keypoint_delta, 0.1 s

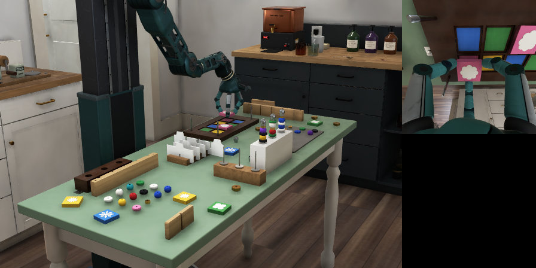R 108 590 2182, -7 100 4, -90 -5 -43, 55, tips 0 -35 152, 32 18 151, -30 18 152. Base. Camera 644, -1 30 95, 100 2 0

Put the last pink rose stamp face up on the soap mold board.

R497505502486499493514500506t500508498i491490497m506497499 B500500500
